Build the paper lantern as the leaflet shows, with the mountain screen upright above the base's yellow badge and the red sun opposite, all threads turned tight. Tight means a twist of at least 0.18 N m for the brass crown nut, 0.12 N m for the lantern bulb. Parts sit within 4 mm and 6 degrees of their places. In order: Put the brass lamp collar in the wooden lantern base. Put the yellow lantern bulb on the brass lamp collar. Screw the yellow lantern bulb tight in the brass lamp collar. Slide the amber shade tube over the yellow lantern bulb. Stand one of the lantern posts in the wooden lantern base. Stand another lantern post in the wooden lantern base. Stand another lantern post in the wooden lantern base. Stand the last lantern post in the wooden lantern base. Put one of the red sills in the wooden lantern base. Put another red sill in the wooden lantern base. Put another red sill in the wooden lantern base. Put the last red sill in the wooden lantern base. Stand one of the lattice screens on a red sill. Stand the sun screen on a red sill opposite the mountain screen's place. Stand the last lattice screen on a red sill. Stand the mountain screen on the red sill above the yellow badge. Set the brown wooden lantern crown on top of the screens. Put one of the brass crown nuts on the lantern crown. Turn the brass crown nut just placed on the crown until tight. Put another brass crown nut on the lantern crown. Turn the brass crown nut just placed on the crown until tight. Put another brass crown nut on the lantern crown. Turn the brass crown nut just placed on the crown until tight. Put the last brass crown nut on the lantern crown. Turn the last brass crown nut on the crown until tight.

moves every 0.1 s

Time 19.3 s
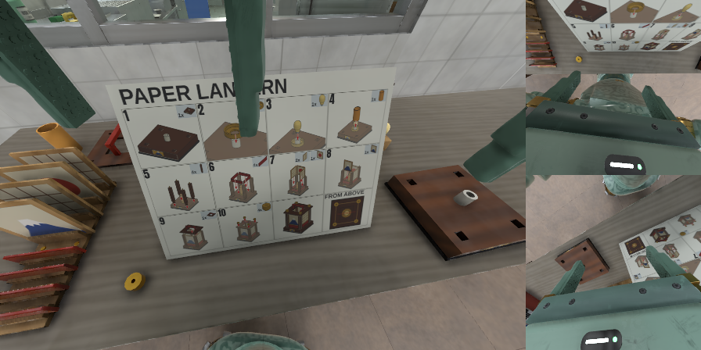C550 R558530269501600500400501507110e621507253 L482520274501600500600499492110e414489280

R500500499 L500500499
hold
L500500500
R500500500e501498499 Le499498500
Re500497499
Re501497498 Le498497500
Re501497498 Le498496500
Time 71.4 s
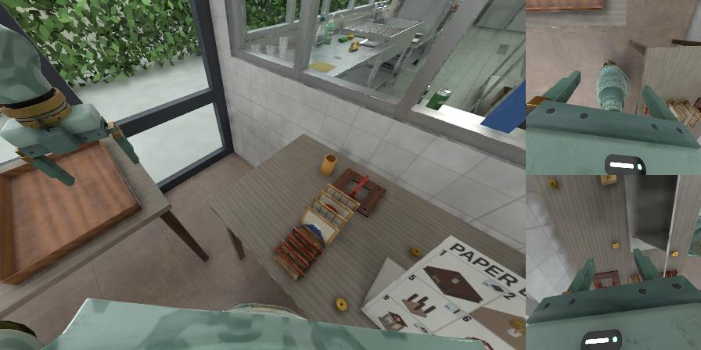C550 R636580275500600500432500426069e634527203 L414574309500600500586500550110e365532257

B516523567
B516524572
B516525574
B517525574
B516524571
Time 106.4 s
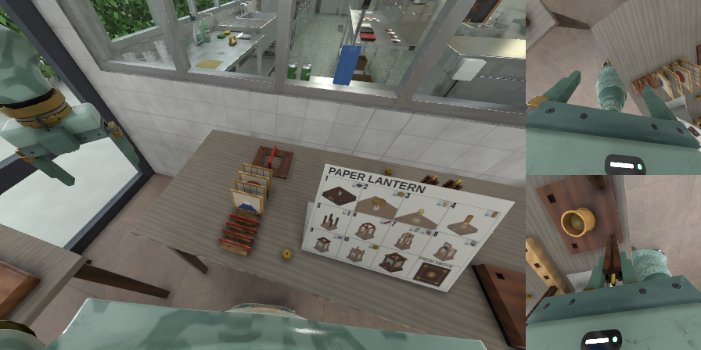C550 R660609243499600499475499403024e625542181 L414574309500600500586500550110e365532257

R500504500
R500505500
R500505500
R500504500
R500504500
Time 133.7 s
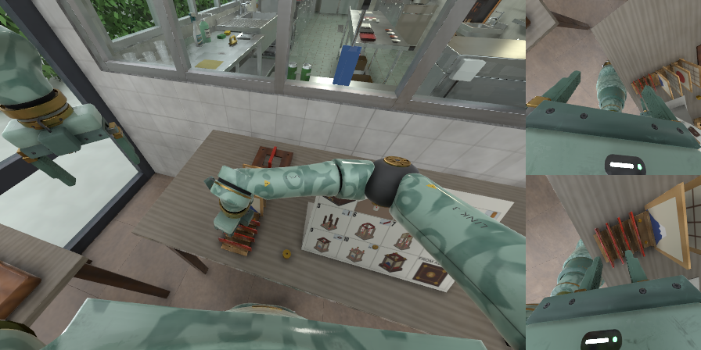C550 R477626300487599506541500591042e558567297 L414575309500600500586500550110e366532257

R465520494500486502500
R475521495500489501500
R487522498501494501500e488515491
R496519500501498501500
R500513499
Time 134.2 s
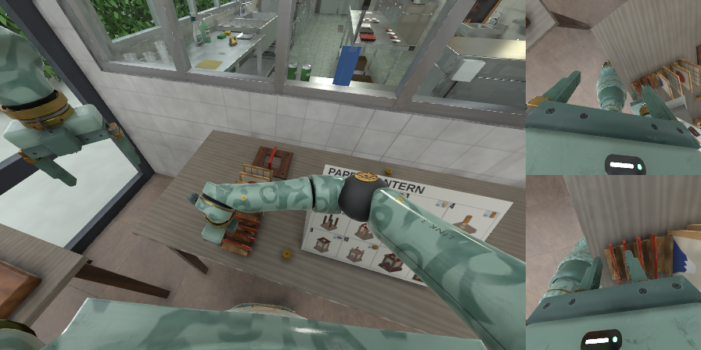C550 R467638299485599505528500596042e547573293 L414575309500600500587500550110e366532257

R501507500
R500504500
R500502500
hold
hold
R501502499500500500477
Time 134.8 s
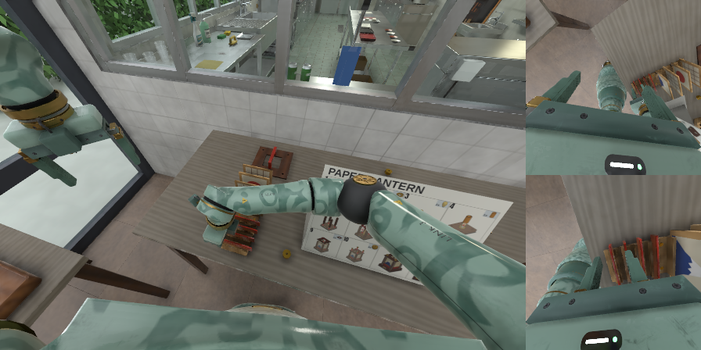C550 R467639299485599505528500596042e547575293 L414575309500600500586500550110e366532257

R502505498
R502508496
R502511495
R502512497
R501512499
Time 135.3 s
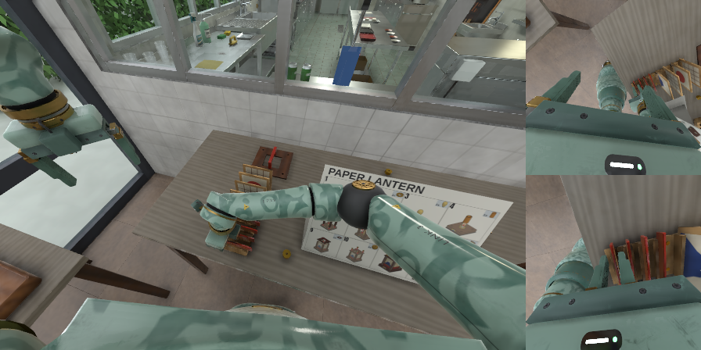C550 R468644297485599505528500596019e547578291 L414575309500600500586500550110e366532257

R501509499
R500505500
R500503500
hold
hold
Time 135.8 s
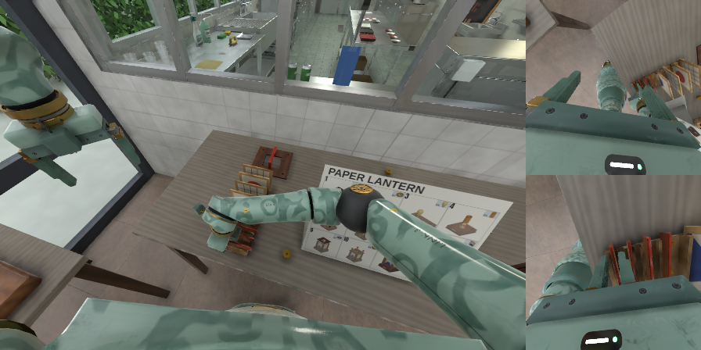C550 R468647297485599505528500596019e547579290 L414575309500600500586500550110e366532257

hold
R500500500500500500481
hold
hold
hold
R501493500
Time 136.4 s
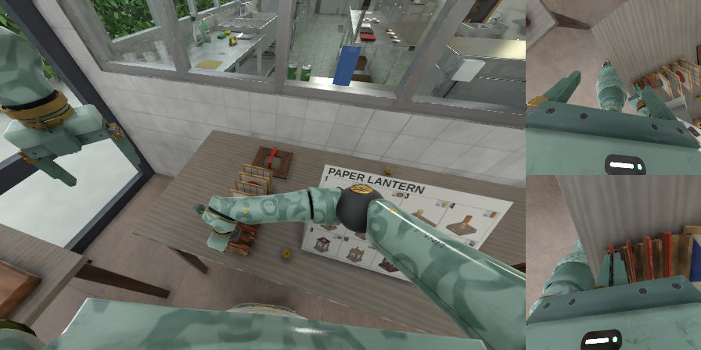C550 R468647297485599505528500596004e547579290 L414575309500600500586500550110e366532257

R501481500
R505473500500501500500
R513471500499502500500
R526472501499504500500
R540475503500507500500
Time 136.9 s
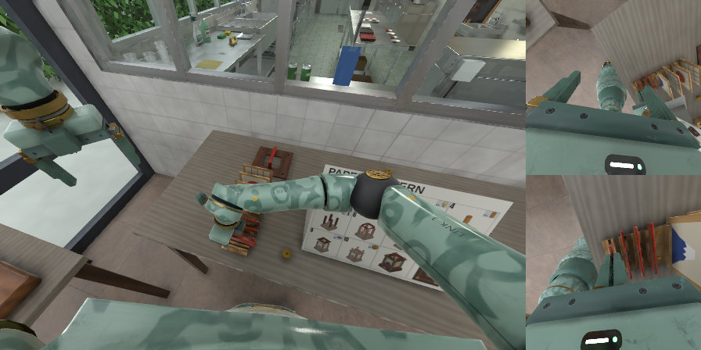C550 R472636298485599505530500595004e555572295 L414575309500600500586500550110e366532257

R549479503500509500500e547491504
R551480502499510499500e549492499
R551480502499510499500
R551480501500510499500
R551480500500510499500
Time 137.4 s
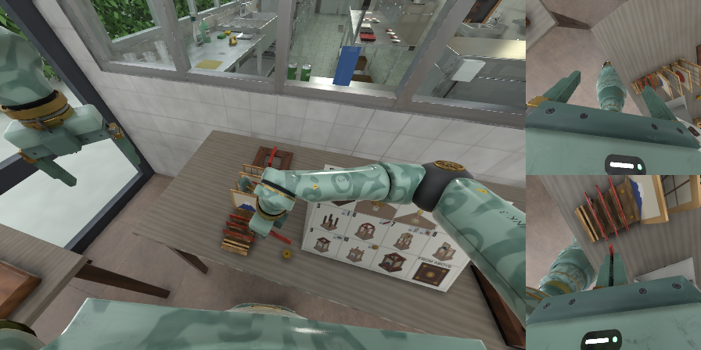C550 R501623299486599508548500588004e581566294 L414575309500600500586500550110e366532257

R552480500499510500500
R552480499499510500500
R552481498500509499500
R552480498500509499500
R552480498500510499500
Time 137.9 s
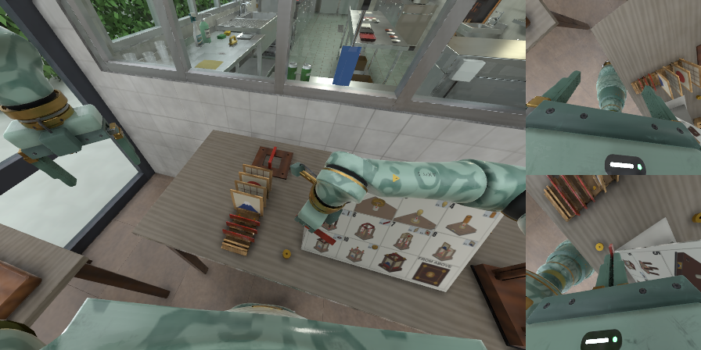C550 R526613299487599510561500579004e608557283 L414575309500600500586500550110e365532257

R552480496499510499500
R552480496499510500500
R552481496500510500500
R553482495500510499500
R553483493499510499500
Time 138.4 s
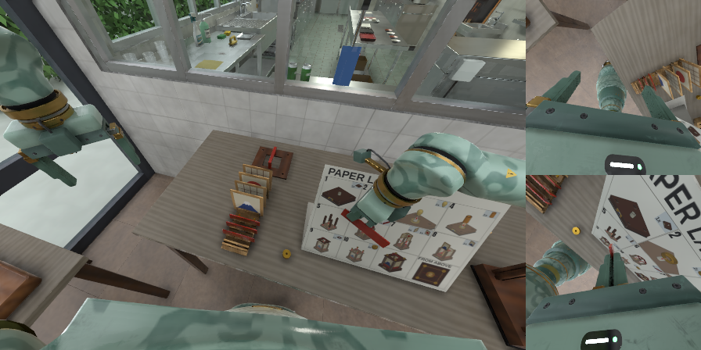C550 R557601297489599513576500565004e629548260 L414575309500600500586500550110e365532257

R554484493499510499500
R554485492500510499500
R554485492500511500500
R554486491500511500500
R554487490500510499500
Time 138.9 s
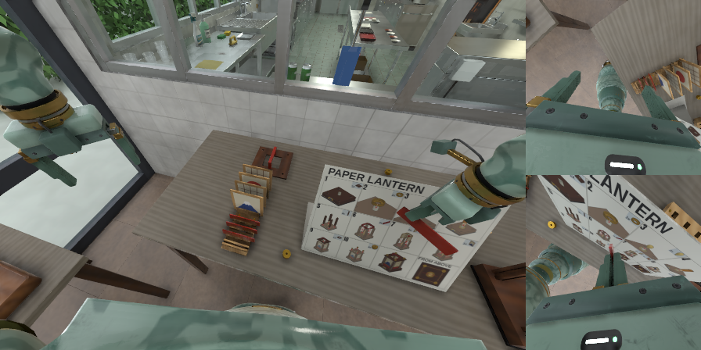C550 R583594293491599514586500550004e638541230 L414575309500600500586500550110e365532257

R553490489499510499500
R554493488499510499500
R554495488500511499500
R554496487500511499500e495496468
R554496485500511499500e494498472
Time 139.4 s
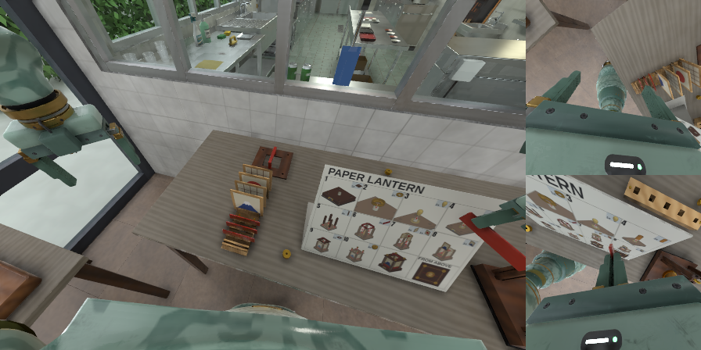C550 R615589287495599515595500531004e637537209 L414575309500600500586500550110e365532257

R554497485500510500500e494498476
R553497484500510500500e495498482
R553497483500511499500
R553497483500511499500
R552498483499510499500
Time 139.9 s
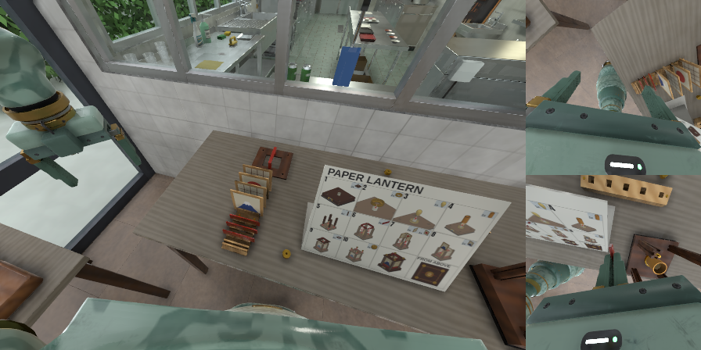C550 R644588279498599516599501511004e634536199 L414576309500600500586500550110e365532257

R551497482499510499500
R551497481500510499500
R551497480500511499500e500502501
R551497480500511499500
R551497480499510499500
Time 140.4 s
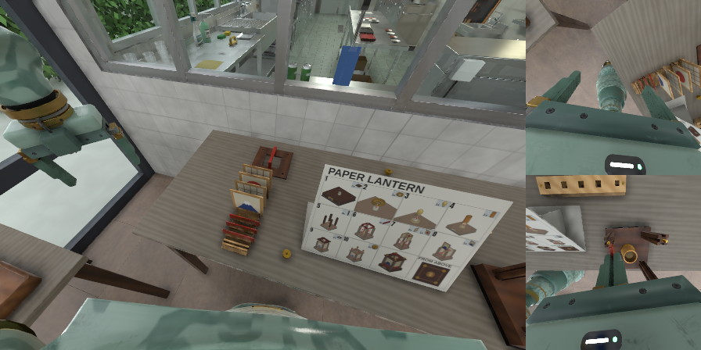C550 R673586269501599517600501492004e634535198 L414575309500600500586500550110e365532257

R550497479499510499500
R546500481500510499500
R540504483500508499500
R528510488499506499500
R515517494
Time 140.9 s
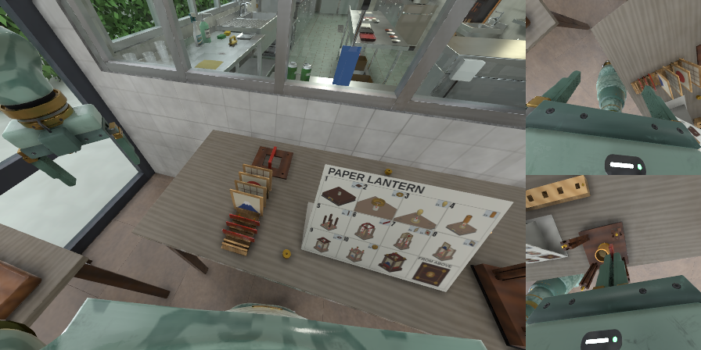C550 R695587259503599516597500476004e636535206 L414575309500600500586500550110e365532257

R506517499
R502512500
R500507500
R500504500
hold
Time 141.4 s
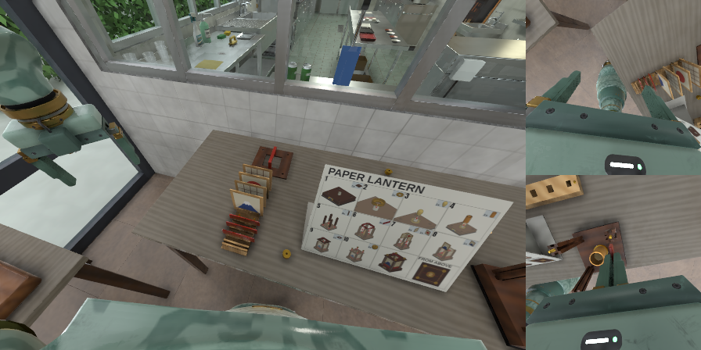C550 R697594259504599515597500475004e636536208 L414575309500600500586500550110e365532257

hold
hold
R500509501501500501500
R500517502502500502500
R501516502
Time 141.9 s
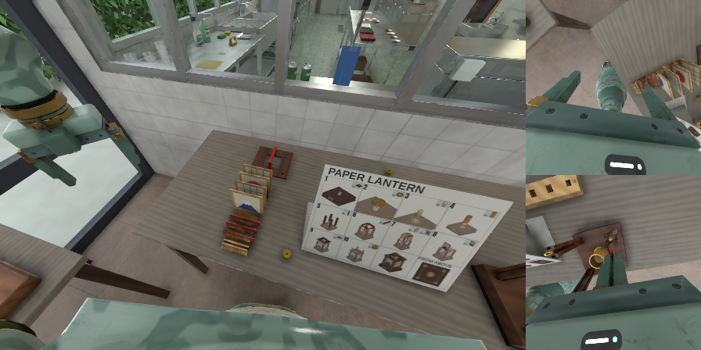C550 R697598259502599517597502475004e637537209 L414575309500600500586500550110e365532257

R501510500
R500507499
R499507499
hold
R500501500
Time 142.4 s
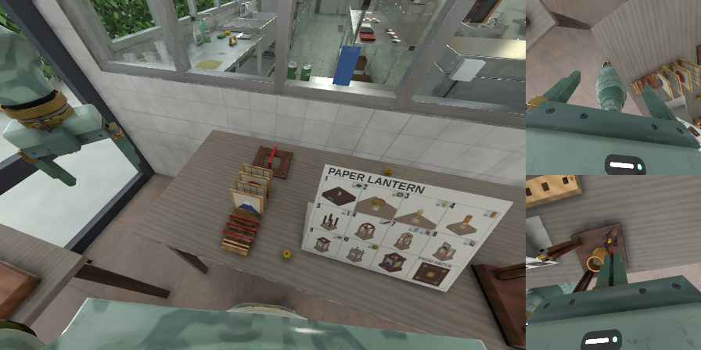C550 R697602259502599517597502475004e637538209 L414575309500600500586500550110e365532257

hold
hold
R500511500
R500523500
R500533500
R500539500
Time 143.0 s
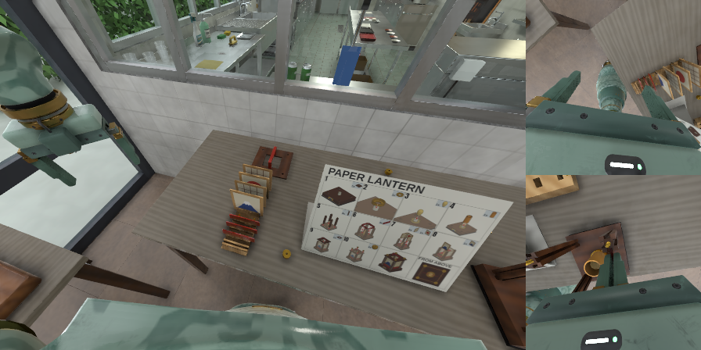C550 R697611259502599517597502475004e637539212 L414575309500600500586500550110e365532257

R500541499
R500540499
R500539500
R500537500
R501528500
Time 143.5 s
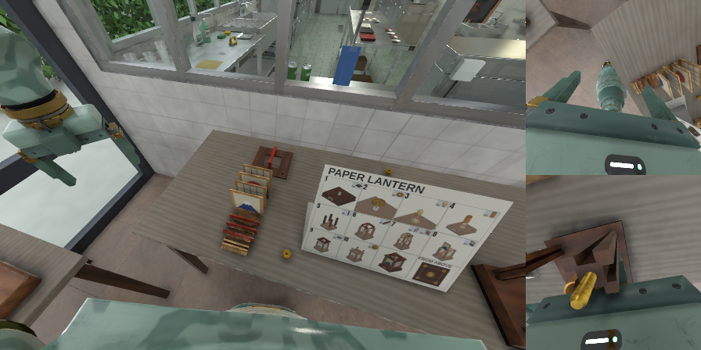C550 R697634259502599517597502475004e638546223 L414575309500600500586500550110e365532257

R500520500500500499500
R499513500
R500508500
hold
R500502500
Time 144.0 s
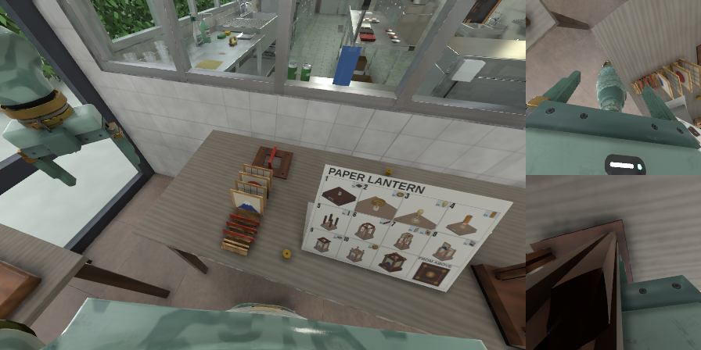C550 R698640259503599517597502475004e638550228 L414575309500600500586500550110e366532257

hold
hold
R501500500
hold
hold
hold
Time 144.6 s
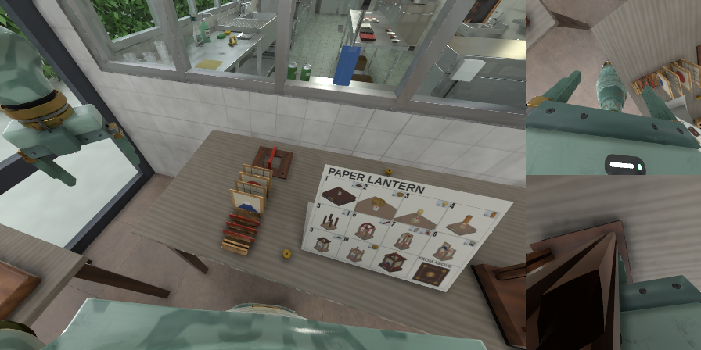C550 R698640259503599517597502475004e638550228 L414575309500600500586500550110e365532257

R500500500500500500515
hold
hold
hold
hold
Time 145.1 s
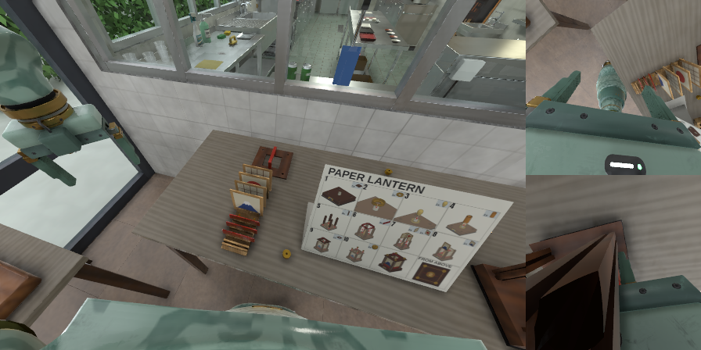C550 R698640259503599517597502475019e638550228 L414575309500600500586500550110e365532257

R499492500
R499480500
R499466499500500501500
R499454500
R499448500
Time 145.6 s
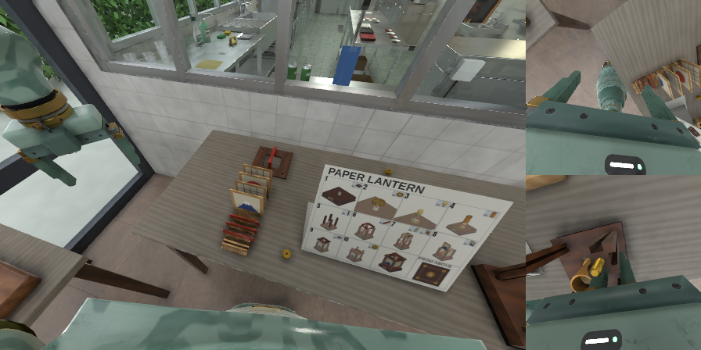C550 R697623260502599517597502475019e638543218 L414575309500600500586500550110e365532257

R500445499
R498447500
R495451502
R486462507500498500500
R474475513500495500500
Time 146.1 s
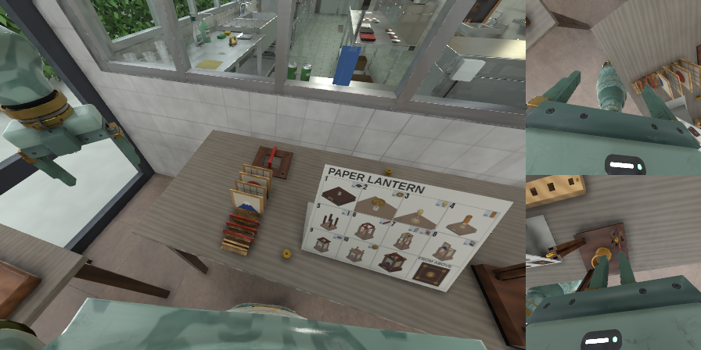C550 R693598261503599517597501477019e636536207 L414575309500600500586500550110e365532257

R462486519500492501500e495496483
R454492523500490501500e496499486
R449496524500489501500
R447497523500489501500
R447497522500489501500
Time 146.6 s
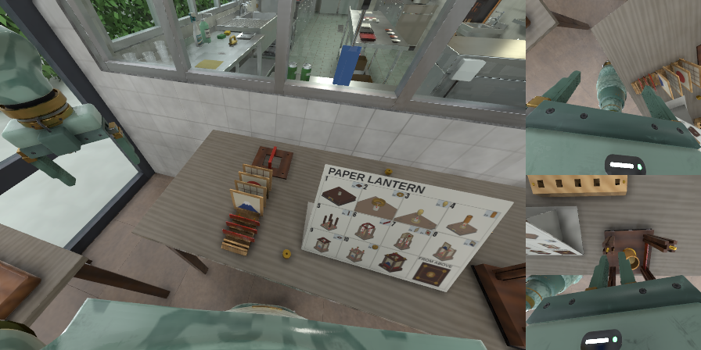C550 R667594273500599517600500496019e634534200 L414575309500600500586500550110e365532257

R447498522500489501500
R446499522500489502500e502503505
R445500521500489502500e503506508
R445500521500489501500
R445500519500489501500
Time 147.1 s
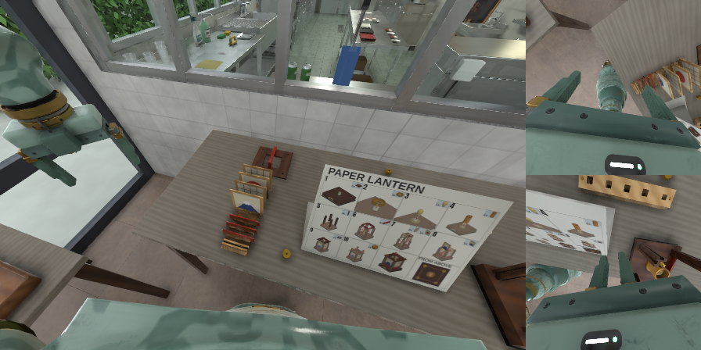C550 R641594282497599516599500514019e635535202 L414575309500600500586500550110e365532257

R445500519500489501500
R445500517500489501500
R445500516500489501500
R444500516500489501500
R445500516500489501500
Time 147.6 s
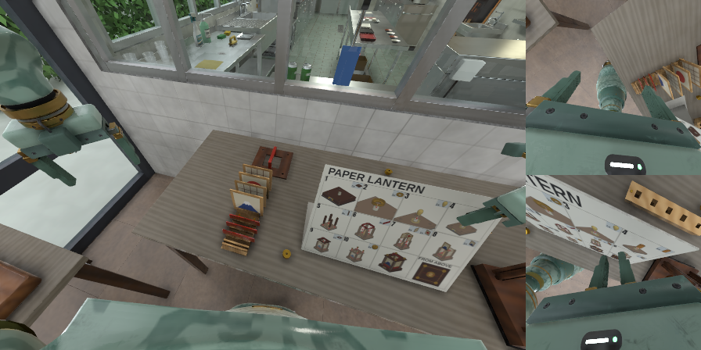C550 R609593292494599515593500536019e638537214 L414575309500600500586500550110e365532257

R445501515500489501500
R445501513500490501500
R444501512500490501500
R445501512500489501500e492510551
R445502511500489500500
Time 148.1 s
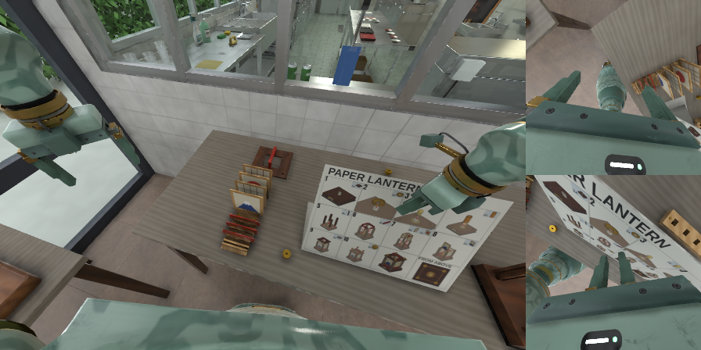C550 R578594299491599513584501554019e637544239 L414575309500600500586500550110e365532257

R445503510500489500500
R445505509500489501500
R445507508500490501500
R445511507500490500500
R446515507501490500500
